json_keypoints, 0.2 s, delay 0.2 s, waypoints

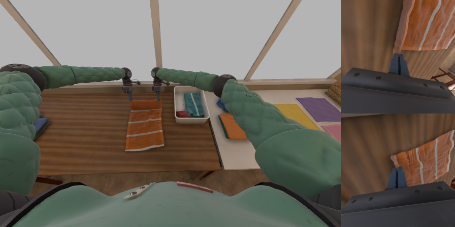R 821 104 104, -41 -1 -91, -91 -3 41, 3. L 816 337 105, -39 -2 -92, -92 -3 40, 3. Base. Head 0 52. Camera 144 5 794, 61 0 -80, 0 -100 0
{"right": {"points": [869.9, 105.5, 213.9, 831.4, 104.1, 99.6, 810.9, 103.5, 108.8]}, "left": {"points": [863.2, 339.3, 214.8, 805.5, 336.6, 109.1, 826.2, 337.2, 100.1]}, "base": [0.0, 0.0, 0.000], "head": [0.000, 0.908]}

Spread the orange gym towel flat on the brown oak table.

{"right": {"points": [907.7, 106.7, 175.7, 870.9, 105.4, 61.0, 851.7, 104.9, 69.1]}, "left": {"points": [900.6, 339.3, 175.9, 846.0, 337.5, 68.5, 864.9, 338.1, 60.9]}, "base": [0.0, 0.1, 0.000], "head": [0.002, 0.907]}
